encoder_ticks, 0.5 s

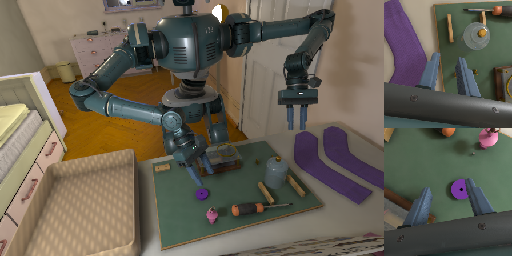R joints 72 39 -92 101 -121 53 30, 517 -83 83, 38 32 -87, 65 -76 1, 52. L joints 108 64 -118 119 -110 52 45, 487 245 185, 47 -15 -87, -30 -95 0, 26. Torso joints 407. Base. Camera 993 -201 590, -82 15 -55, 23 97 -7
2871,2486,996,3198,666,2652,2392,52,3274,2772,703,3402,793,2645,2564,26,407,0,0,2048

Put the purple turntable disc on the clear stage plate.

2844,2486,990,3142,671,2607,2345,52,3274,2771,703,3402,792,2645,2564,26,406,0,0,2048
